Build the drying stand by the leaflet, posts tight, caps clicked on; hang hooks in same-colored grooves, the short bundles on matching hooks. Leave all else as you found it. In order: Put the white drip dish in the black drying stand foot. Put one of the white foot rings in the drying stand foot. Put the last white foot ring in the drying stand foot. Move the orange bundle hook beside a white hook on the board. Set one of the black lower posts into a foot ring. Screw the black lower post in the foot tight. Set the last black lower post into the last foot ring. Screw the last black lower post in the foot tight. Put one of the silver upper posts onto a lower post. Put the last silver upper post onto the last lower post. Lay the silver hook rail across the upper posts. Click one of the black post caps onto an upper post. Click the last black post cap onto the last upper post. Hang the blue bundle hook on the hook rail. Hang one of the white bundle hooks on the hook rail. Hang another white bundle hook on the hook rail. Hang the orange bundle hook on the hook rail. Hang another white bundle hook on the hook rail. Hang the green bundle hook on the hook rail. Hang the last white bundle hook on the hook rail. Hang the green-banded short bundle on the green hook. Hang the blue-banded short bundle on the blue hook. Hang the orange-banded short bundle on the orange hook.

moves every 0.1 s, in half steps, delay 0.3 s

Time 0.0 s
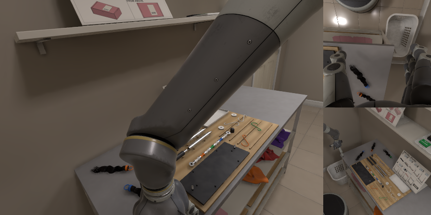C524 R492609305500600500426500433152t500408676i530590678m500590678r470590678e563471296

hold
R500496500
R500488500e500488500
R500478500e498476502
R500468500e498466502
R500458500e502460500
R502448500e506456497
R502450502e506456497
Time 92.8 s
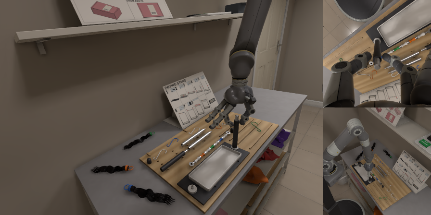C524 R573601416500600500404500471027t500473676i530625657m500524679r470622659e599437402

R500500500500398500500
R502500502500398500500
R500500500500398500500
R498500500500400500500
R500500500500406500500
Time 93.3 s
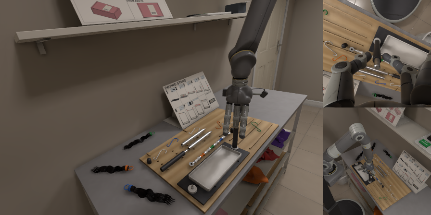C524 R573601416500600500483500401027t500473676i530625657m500524679r470622659e609440408

R500500500500440500500
R500500500500480500500
R500500500500498500500
hold
Rt500505499m500495499r500502498
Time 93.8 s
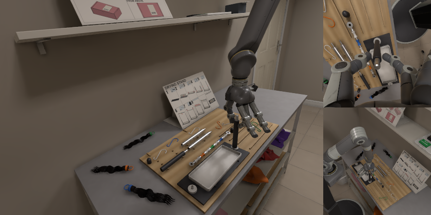C524 R573601416500600500539500408027t500473676i530625657m500524679r470622659e613442410

Rt500506499m500494499
Rt500506500m500494500
Rt500505500m500499500r500503497
Rt500501500m500496499
Rt500505498i500497502m500490496r500501499
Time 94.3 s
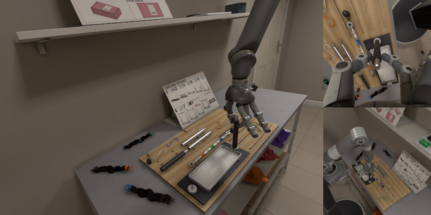C524 R573601416500600500539500408019t500478676i530625657m500520679r470621660e613442410

Rt500509496i500493506m500483493r500497502
Rt500511495i500492506m500482492r500493505
Rt500512496i500492506m500482493r500493505
Rt500511496i500492506r500496503
Ri500492505r500499501
R500500500500508500500i500492505
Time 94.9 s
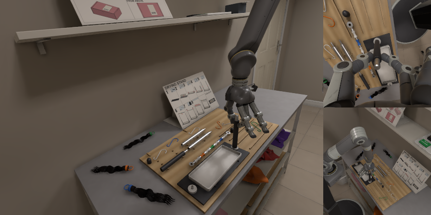C524 R573601416500600500539500408016t500479676i530615665m500519678r470609670e613442410

R500500500500520500500i500492505r500501499
R500498500500540500500i500492505
R500500500500560500500i500492505
R500500500500580500500i500492504r500497502
R500498500500594500500r500495503e481492487
